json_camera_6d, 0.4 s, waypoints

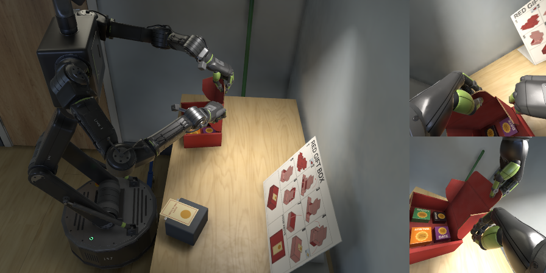R 39 -68 1462, 19 45 87, 49 -81 31, 0, tips 15 41 124, 24 50 125, 6 49 125, -10 41 61, -22 41 55. L 77 -190 1455, 5 74 67, -99 11 -4, 0, tips 14 -41 122, 24 -52 126, 1 -52 124, -10 -43 56, -22 -42 51. Base. Camera 1888, 2 -74 -67
{"right": {"position": [0.039, -0.068, 1.462], "rotation": [-0.848, -0.374, 0.375, 0.494, -0.812, 0.309], "gripper": 0.000, "thumb": [0.015, 0.041, 0.124], "index": [0.024, 0.050, 0.125], "middle": [0.006, 0.049, 0.125], "ring": [-0.010, 0.041, 0.061], "little": [-0.022, 0.041, 0.055]}, "left": {"position": [0.077, -0.190, 1.455], "rotation": [0.097, 0.661, -0.744, -0.994, 0.105, -0.036], "gripper": 0.000, "thumb": [0.014, -0.041, 0.122], "index": [0.024, -0.052, 0.126], "middle": [0.001, -0.052, 0.124], "ring": [-0.010, -0.043, 0.056], "little": [-0.022, -0.042, 0.051]}, "base": [0.000, 0.000, 0.000]}

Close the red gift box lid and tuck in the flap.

{"right": {"position": [0.071, -0.070, 1.457], "rotation": [-0.981, -0.157, 0.113, 0.181, -0.953, 0.245], "gripper": 0.000, "thumb": [0.015, 0.044, 0.123], "index": [0.023, 0.049, 0.125], "middle": [0.006, 0.048, 0.124], "ring": [-0.011, 0.041, 0.061], "little": [-0.021, 0.041, 0.055]}, "left": {"position": [0.075, -0.179, 1.465], "rotation": [0.098, 0.665, -0.741, -0.995, 0.091, -0.049], "gripper": 0.000, "thumb": [0.019, -0.067, 0.109], "index": [0.020, -0.036, 0.118], "middle": [0.005, -0.039, 0.117], "ring": [-0.010, -0.042, 0.056], "little": [-0.021, -0.042, 0.051]}, "base": [0.000, 0.000, 0.000]}
